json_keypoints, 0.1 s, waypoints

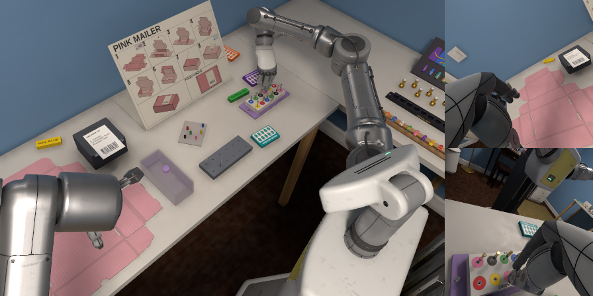R 534 -555 56, -5 4 -100, -63 78 6, 0, tips 17 39 134, 17 60 136, 7 48 71, -11 45 63. L 509 281 335, 0 0 -100, -100 0 0, 104, tips 9 10 133, 25 -112 135, 6 -113 135, -11 -113 131. Camera 143 417 977, 30 -54 -78, -82 -56 7
{"right": {"points": [539.6, -559.8, 176.2, 540.2, -562.7, 55.8, 527.6, -547.2, 57.1], "thumb": [16.7, 39.3, 134.2], "index": [17.4, 60.3, 135.6], "middle": [7.1, 47.7, 70.8], "ring": [-10.6, 45.4, 63.3]}, "left": {"points": [509.3, 280.6, 454.5, 447.3, 280.8, 334.6, 571.0, 280.8, 334.4], "thumb": [8.8, 9.9, 133.1], "index": [24.9, -112.5, 134.8], "middle": [6.5, -112.6, 135.3], "ring": [-11.4, -113.2, 131.3]}}

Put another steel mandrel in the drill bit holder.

{"right": {"points": [539.6, -559.7, 176.3, 542.1, -565.0, 55.7, 525.7, -544.7, 57.3], "thumb": [15.7, 34.3, 134.2], "index": [16.4, 66.3, 135.6], "middle": [7.1, 47.7, 72.8], "ring": [-10.6, 44.4, 68.3]}, "left": {"points": [509.2, 281.3, 454.3, 447.3, 281.4, 334.4, 571.0, 281.5, 334.3]}}
